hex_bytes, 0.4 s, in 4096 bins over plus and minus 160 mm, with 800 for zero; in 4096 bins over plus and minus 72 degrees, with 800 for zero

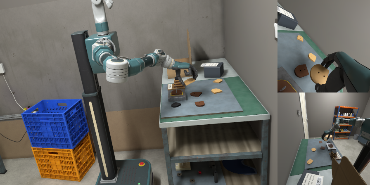R 209 484 1399, 31 95 -3, 94 -30 18, 53, tips 15 11 124, 24 79 125, 6 78 125, -10 42 57, -22 41 52. Camera 1458, -5 35 94, 99 15 0

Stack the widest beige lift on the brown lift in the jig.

A5E56576098082E94E9B3800800800800800800800800800800800800800800800
